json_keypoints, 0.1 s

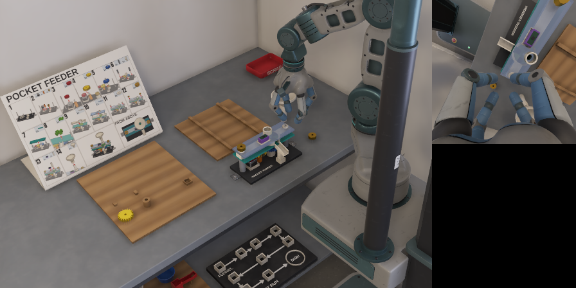R 422 -44 134, 1 0 -100, 95 -31 1, 40, tips 0 -30 157, 29 0 157, 0 30 157, -29 0 158. Base. Camera -590 934 1148, 65 -44 -62, -61 -79 -8
{"arm": {"points": [421.5, -44.2, 253.6, 393.6, -34.7, 133.4, 450.9, -53.6, 133.8], "thumb": [0.0, -29.7, 157.2], "index": [29.5, 0.0, 157.3], "middle": [0.0, 29.6, 157.3], "ring": [-29.5, 0.0, 157.6]}, "base": [0.0, 0.0, 0.000]}

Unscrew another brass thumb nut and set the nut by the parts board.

{"arm": {"points": [425.4, -2.2, 255.1, 404.1, 18.5, 135.0, 446.9, -23.9, 135.3], "index": [28.8, 0.0, 157.3], "middle": [0.0, 29.7, 157.3], "ring": [-29.6, 0.0, 157.6]}}
